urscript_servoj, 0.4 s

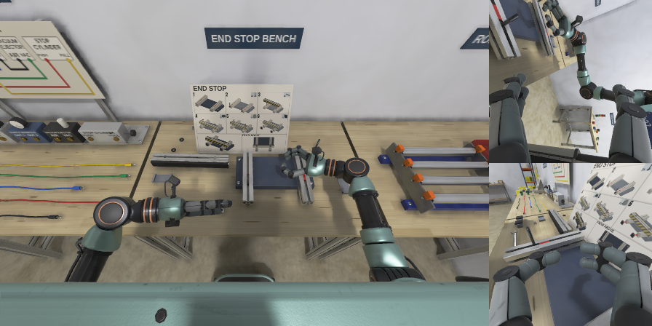R joints 5 19 91 91 -69 11, 536 -144 983, 38 89 -26, 92 -39 2, 25, tips 0 -22 129, 12 21 131, -12 20 130. L joints -23 25 136 91 -69 96, 316 63 1077, 16 -96 -24, -30 -28 91, 126, tips 0 75 145, 12 -74 147, -12 -74 147. Torso joints 787. Base. Head 0 54. Camera 125 0 1539, 58 0 -81, 0 -100 0
servoj([0.0953, 0.3352, 1.5817, 1.5858, -1.2070, 0.1966]) # right
rq_move(204) # right
set_thumb([0.000, -0.022, 0.129]) # right
set_index([0.012, 0.021, 0.131]) # right
set_middle([-0.012, 0.020, 0.130]) # right
servoj([-0.4051, 0.4439, 2.3693, 1.5896, -1.2034, 1.6835]) # left
rq_move(0) # left
set_thumb([0.000, 0.075, 0.145]) # left
set_index([0.012, -0.074, 0.147]) # left
set_middle([-0.012, -0.074, 0.147]) # left
set_torso([0.787])
set_base([0.000, 0.000, 0.0000])
set_head([-0.0010, 0.9478])

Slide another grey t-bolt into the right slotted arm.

servoj([0.0468, 0.4642, 1.5254, 1.7055, -0.8778, 0.2068]) # right
rq_move(203) # right
set_index([0.012, 0.021, 0.130]) # right
set_head([-0.0031, 0.9469])
